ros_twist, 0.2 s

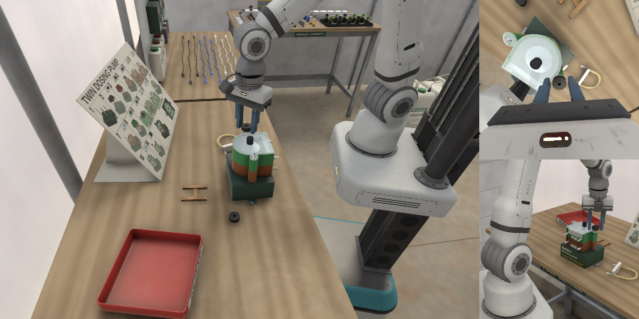R 458 168 161, 0 -1 -100, 91 -41 1, 35. Base. Camera 388 801 575, 10 -76 -64, -99 -16 3

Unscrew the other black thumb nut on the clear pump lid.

twist: {linear: {x: 0.001, y: 0.000, z: -0.002}, angular: {x: 0.03, y: -0.01, z: -2.13}}
gripper: {position: 0.035}
cmd_vel: {linear: {x: 0.000, y: 0.000}, angular: {z: 0.00}}
